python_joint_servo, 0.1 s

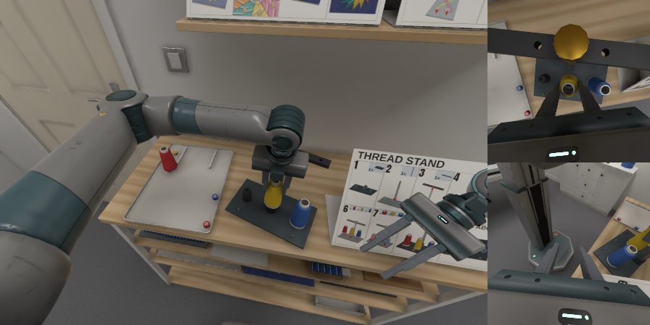R joints 96 80 -114 126 -47 65 -90, 332 -270 146, -35 69 -64, 89 45 0, 49. L joints 85 12 -88 113 74 -93 91, 524 -47 135, 20 -3 -98, -15 -99 0, 44. Torso joints 737. Base. Head 6 45. Camera 136 6 624, 70 7 -71, 10 -99 0
right.servo_j([1.676, 1.402, -1.997, 2.193, -0.826, 1.137, -1.570])
right.gripper.move(0.049)
left.servo_j([1.482, 0.215, -1.534, 1.966, 1.286, -1.627, 1.590])
left.gripper.move(0.044)
torso.move(0.737)
base.move(0.000, 0.000, 0.000)
head.move(0.104, 0.786)

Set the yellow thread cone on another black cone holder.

left.servo_j([1.439, 0.216, -1.568, 1.959, 1.231, -1.602, 1.589])
left.gripper.move(0.035)
